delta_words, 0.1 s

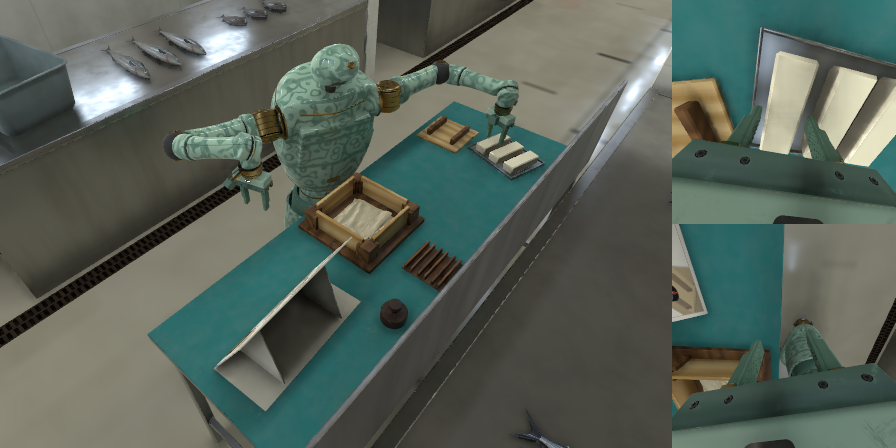R -249 974 1054, 0 100 -1, -90 0 43, 60. L 662 1110 1601, 0 100 -2, 51 -2 -86, 60. Base. Camera 1162, 0 71 70, 100 0 0

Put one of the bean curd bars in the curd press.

R right 0 L right 2 down 20 away 1 tipaway 0 B500500500
